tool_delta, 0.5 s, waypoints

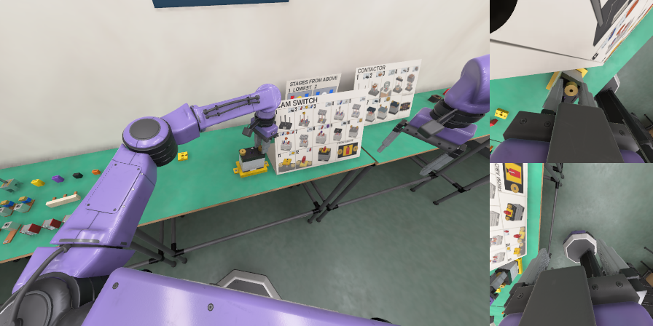R 425 329 289, 0 100 0, 65 0 -76, 94. L 66 467 466, 0 100 1, 60 1 -80, 32. Base. Camera 587, 0 77 63, 100 0 0

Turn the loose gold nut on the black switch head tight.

R500500500 L499500500500500591468 B500500500
